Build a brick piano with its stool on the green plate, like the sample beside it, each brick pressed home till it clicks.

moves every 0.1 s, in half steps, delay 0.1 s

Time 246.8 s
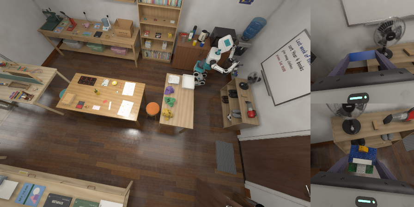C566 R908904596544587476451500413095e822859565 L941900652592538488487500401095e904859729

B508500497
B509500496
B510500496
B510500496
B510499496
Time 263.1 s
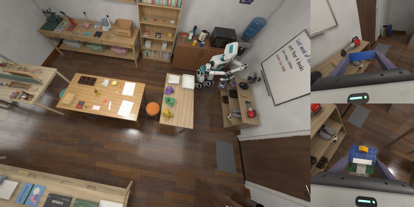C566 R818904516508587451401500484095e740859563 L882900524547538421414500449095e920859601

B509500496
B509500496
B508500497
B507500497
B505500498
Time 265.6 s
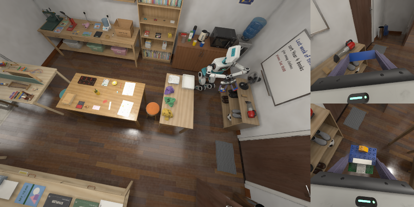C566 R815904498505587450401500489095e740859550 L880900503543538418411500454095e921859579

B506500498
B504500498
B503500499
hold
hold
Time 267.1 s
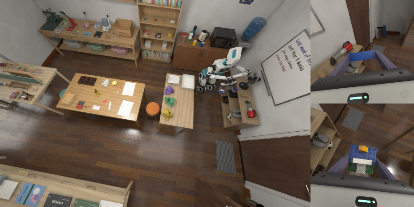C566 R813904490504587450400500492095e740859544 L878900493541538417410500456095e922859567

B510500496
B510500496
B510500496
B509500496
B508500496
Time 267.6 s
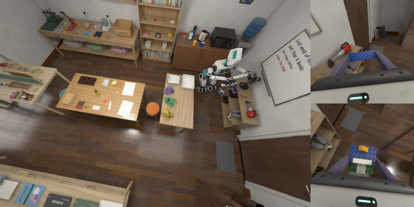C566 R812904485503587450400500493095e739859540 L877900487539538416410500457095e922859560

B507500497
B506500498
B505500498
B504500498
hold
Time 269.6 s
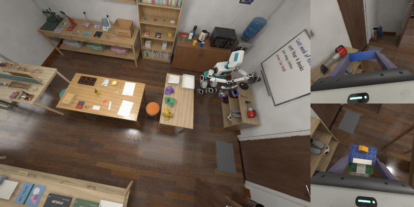C566 R809904472501587450400500497095e738859530 L874900472536538415408500461095e921859543

B509501496
B508500497
B506500497
B505500498
B504500498
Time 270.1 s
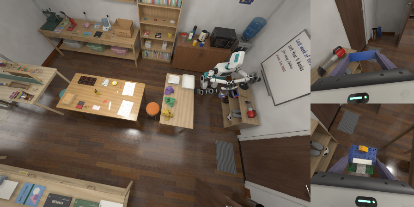C566 R808904468501587450400500499095e738859527 L872900467535538414407500462095e921859538

hold
hold
B501500500
B502500499
B504500498
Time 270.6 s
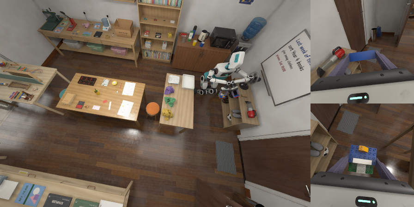C566 R808904467500587450400500499095e738859527 L872900466535538414407500463095e921859537

B505500498
B506500498
B507500497
B509500496
B510500496
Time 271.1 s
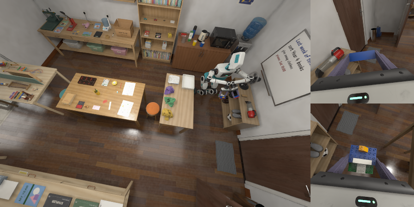C566 R807904464500587450400500500095e738859524 L871900462534538414407500464095e921859532

B510500496
B510500496
B510500496
B510500496
B510500496
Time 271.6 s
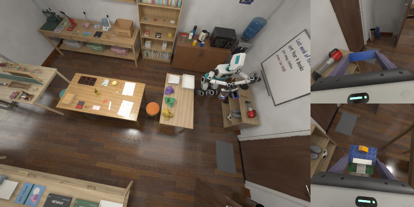C566 R805904459499587450400500502095e737859520 L870900456532538413406500465095e921859525

B509500496
B508500496
B508500496
B507500497
B506500498
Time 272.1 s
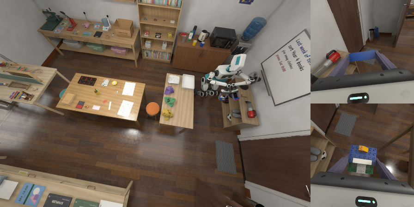C566 R804904455499587450400500503095e737859518 L868900452531538413406500466095e920859521

B504500498
B503500499
hold
B501500500
B502500499
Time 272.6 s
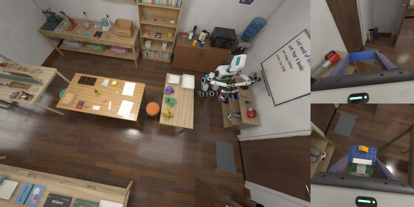C566 R803904453498587450400500504095e736859516 L868900449531538413406500467095e920859518

B505500497
B508500497
B509500497
B509500496
B509500496
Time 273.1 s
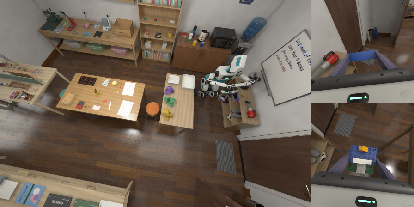C566 R802904450498587450400500505095e736859513 L867900445530538412405500468095e919859513

B508500497
B506500498
B503500498
hold
hold
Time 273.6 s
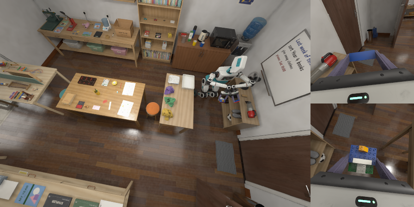C566 R801904447497587450400500506095e736859511 L866900442529538412405500469095e919859510

hold
hold
R493500496500498500500
R482500489500494500500
R467500480500490500500
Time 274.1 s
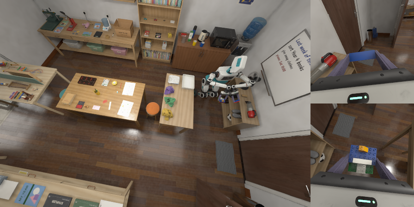C566 R799904446498587450400500503095e734859512 L866900442529538412405500469095e919859510

R457498473500488500500
R454498470500488500500
R454500472500488500500
R465500479498490501500
R477498486498494501500
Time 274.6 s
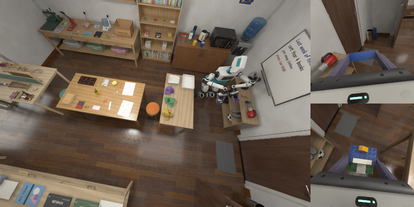C566 R788904439504587450400500492095e727864517 L866900442529538412405500469095e919859510

hold
R498500499
hold
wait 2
L500496500
R502500499500498500500e499492502 L500490500e500490500
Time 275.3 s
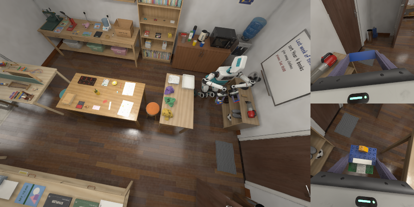C566 R787904438504586450400500491095e727864517 L866900442529538412405500469095e919858510

Re497486503 L500484500e500482500
R501500502e494484502 L500478500e500476500
Re494484502 L500472500e500472500
Re494480502 L500468500e500468500
Re494478502 L500464500e500466500
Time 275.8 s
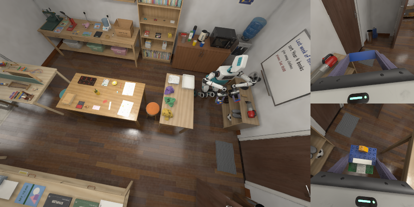C566 R787904438504586450400500490095e726859518 L866894442529538412405500469095e919852510

Re496478501 L500462500e500464500
Re496478499 L500460500e500462500
Re496476499 L500458500e500460500
Re496474501 L500460500e500460500
Re496476501 L501462502e500462500
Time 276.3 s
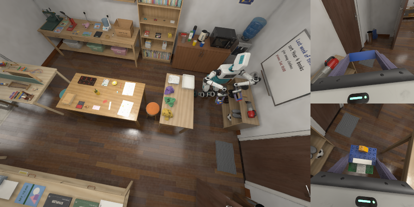C566 R787904439504587450400500491095e724853518 L866883442529538412405500469095e919841510

Re498476501 L500464500e500462500
Re498476501 L500468500e499464498
R500498500e498478501 L500474500e499470498
Re498484501 L500480500e500478500
Re500490500 L500486500e500486500
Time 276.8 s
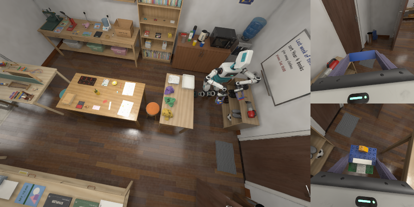C566 R787904439504587450400500491095e724847518 L866874442529538412405500469095e919833510

L500490500e500490500
hold
hold
hold
L500498500
hold
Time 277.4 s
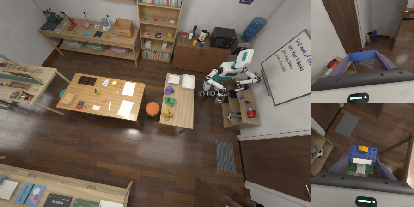C566 R787904439504586450400500491095e724846518 L866872442529538412405500469095e919831510

hold
B500500498
B500500495
B500500492
B500500490
B500500488
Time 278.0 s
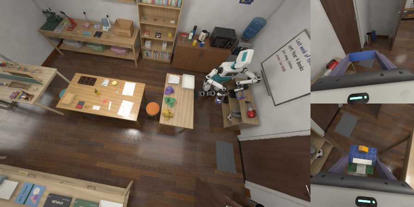C566 R784904440503586450400500493095e722846520 L862872441527538412404500471095e917831508

B500500487
B500500485
B500500484
B500500484
B500500484
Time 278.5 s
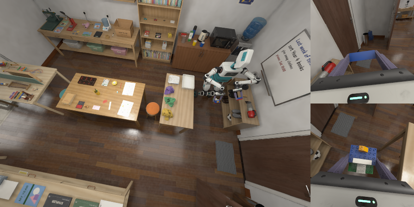C566 R776904443501586450400500498095e719846525 L855872440523538410403500476095e914831505

B500500484
B500500485
B500500486
B500500488
B500500491
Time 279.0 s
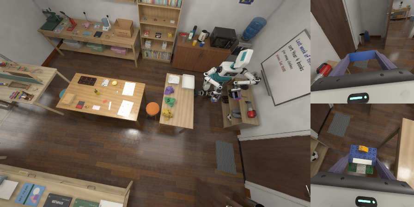C566 R767904447498586450400500504095e715846534 L846872440517538409402500482095e908831500

B500500493
B500500496
B500500498
B500500498
B500500496
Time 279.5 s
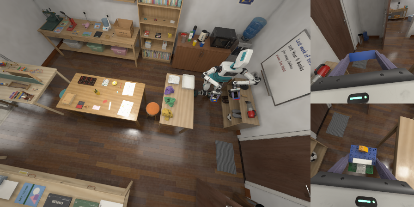C566 R765904448497586450400500506095e715846536 L843872440515538409401500483095e906831499

B500500493
B500500490
B500500488
B500500487
B500500485
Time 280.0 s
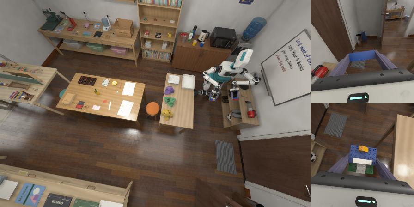C566 R760904451495586450400500509095e713846540 L838872440512538408401500487095e903831496

B500500484
B500500484
B500500484
B500500484
B500500486
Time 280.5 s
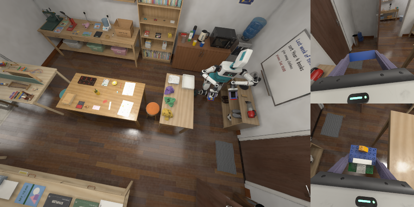C566 R751904456492586450401500515095e710846548 L829872440506538408400500493095e897831492

B500500488
B500500490
B500500493
B500500495
hold
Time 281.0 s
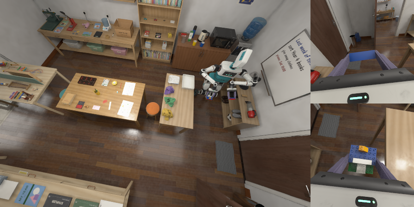C566 R747904459490586451402500519095e709846553 L823872440503538408400500497095e894831491

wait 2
B501500500
B504500500
B508500500
B512500500
B516500500
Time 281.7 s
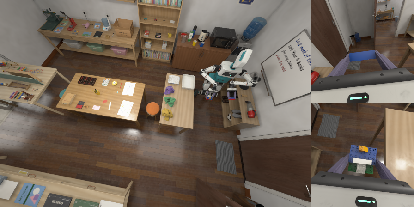C566 R746904457490586451402500519095e708846550 L823872438503538407400500497095e893831487

B520500500
B525500500
B529500500
B532500500
B536500500
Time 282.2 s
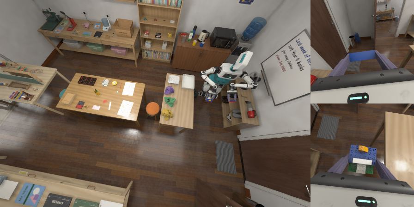C566 R744904444490586451402500519095e705846536 L820872425503538408400500497095e890831474

B539500500
B543500500
B546500500
B550500500
B553500500
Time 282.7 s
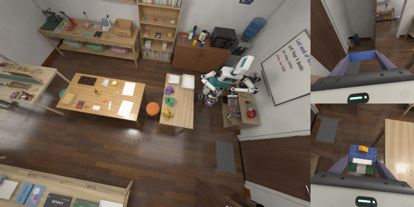C566 R739904421490586451402500519095e701846512 L816872403503538408400500497095e886831450

B555500500
B558500500
B561500500
B563500500
B565500500
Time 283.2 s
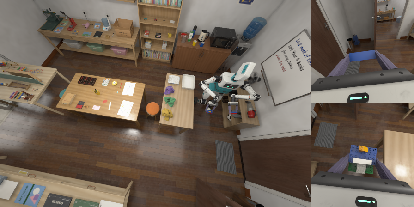C566 R733904390490586451402500519095e694846480 L810872371503538408400500497095e879831418

B567500500
B569500500
B570500500
B572500500
B573500500
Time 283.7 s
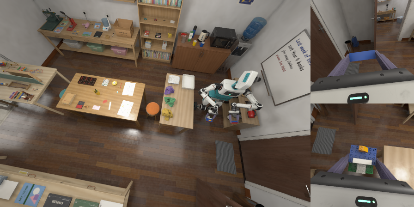C566 R726904353490586451402500519095e687846443 L802872334503538408400500497095e872831380

B574500500
B574500500
B574500500
B574500500
B575500500
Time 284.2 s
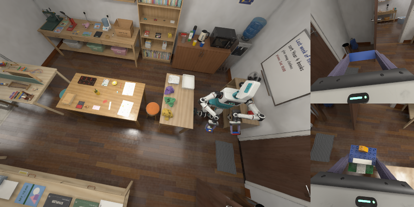C566 R718904313490587451402500519095e679846402 L794872294503538408400500497095e864831340

B575500500
B574500501
B573500501
B572500500
B571500500
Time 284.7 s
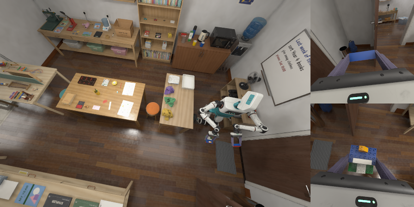C566 R710904272490587451402500519095e671846362 L787872254503538408400500497095e856831300

B569500500
B568500500
B566500500
B564500500
B561500500
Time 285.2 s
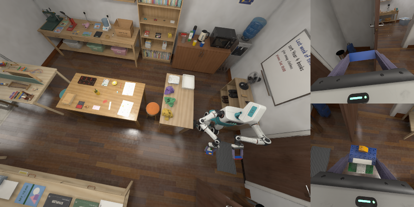C566 R703904235490587451402500519095e664846326 L779872217503538408400500497095e849831264

B559500500
B556500500
B554500500
B551500500
B547500500
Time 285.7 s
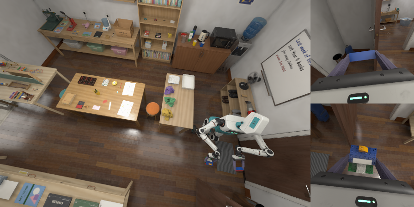C566 R697904205490587451402500519095e658846296 L773872186503538408400500497095e843831234

B544500500
B541500500
B537500500
B533500500
B530500500
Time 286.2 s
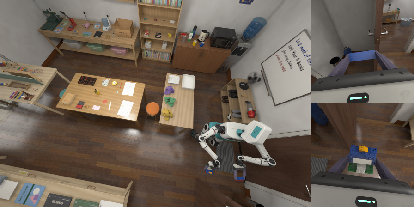C566 R692904182490587451402500519095e654846274 L769873164503538408400500497095e839831212

B526500500
B522500500
B517500500
B513500500
B509500500
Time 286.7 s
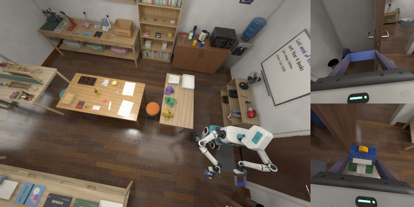C566 R690904170490587451402500519095e652846263 L767872151503538408400500497095e837831201

B506500500
hold
hold
hold
hold
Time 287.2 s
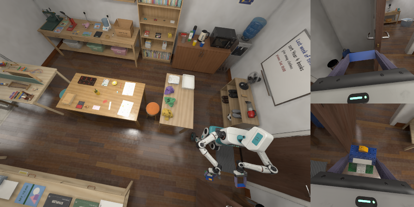C566 R690904168490587451402500519095e651846262 L766872149503538408400500497095e837831200

hold
B500500499
B500500497
B501500495
B501500492
B500500489
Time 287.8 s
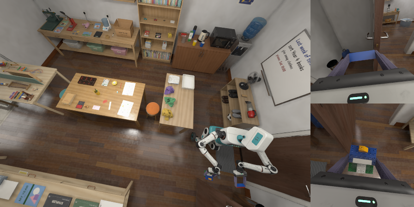C566 R688904169489586451402500520095e651846264 L764872150502538407400500498095e835831199

B499500487
B500500486
B500500485
B500500484
B500500484
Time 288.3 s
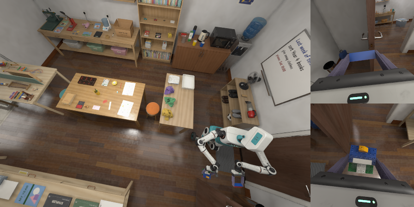C566 R681904175487586452403500526095e649846271 L756872151497538408400500504095e830831196

B500500484
B500500484
B500500485
B500500487
B500500489
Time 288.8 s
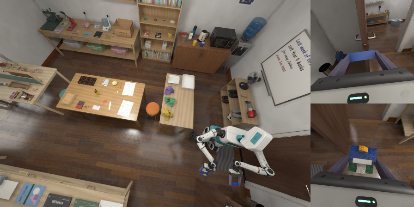C566 R674904181484586452405500531095e648846279 L747872153491538408400500509095e824831193

B500500492
B500500494
hold
B500500498
B500500498
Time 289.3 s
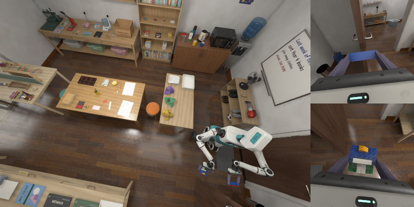C566 R672904183483586453406500533095e648846282 L745872153490538408401500511095e821831193

B500500495
B500500493
B500500490
B500500488
B500500487
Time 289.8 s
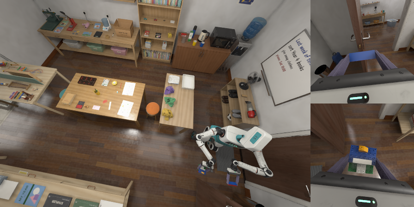C566 R668904187482586453407500536095e647846286 L740872155487538408401500514095e818831191

B500500485
B500500484
B500500484
B500500484
B500500484
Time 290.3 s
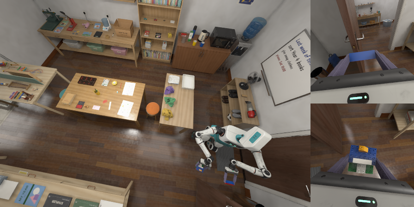C566 R662904194479586454409500541095e647846294 L732872157481538409402500520095e812831190

B500500484
B500500486
B500500488
B500500490
B500500491
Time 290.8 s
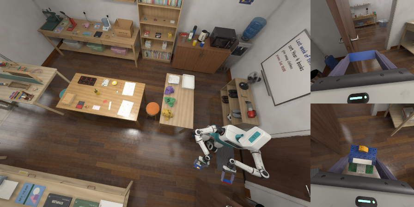C566 R657904200477586456411500546095e647846301 L725872160477538410403500525095e806831188

B500500494
hold
B500500499
B500500497
B500500495
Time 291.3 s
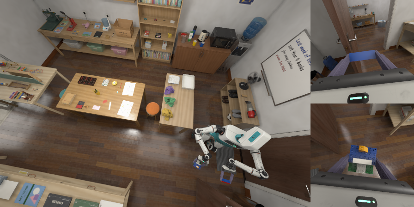C566 R655904202476586456412500547095e647846302 L723872161476538411404500526095e805831188

B500500492
B500500490
B500500488
B500500486
B500500485
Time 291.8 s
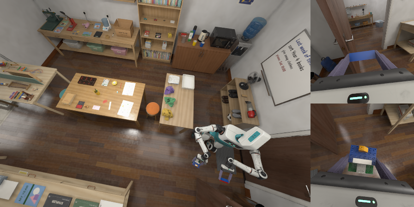C566 R651904207474586457414500551095e647846308 L717872163472538412405500531095e800831187

B500500484
B500500484
B500500483
B500500484
B500500485
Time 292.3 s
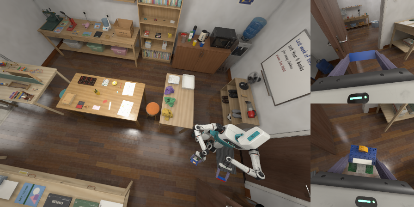C566 R646904215472586459417500556095e648846316 L709872168466538414407500536095e793831186

B500500486
B500500488
B500500490
B500500493
B500500495
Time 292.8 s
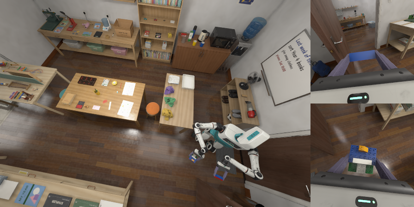C566 R643904221470586460420500560095e649846322 L703872171463538415408500540095e789831186

hold
B500500498
B500500497
B500500495
B500500492
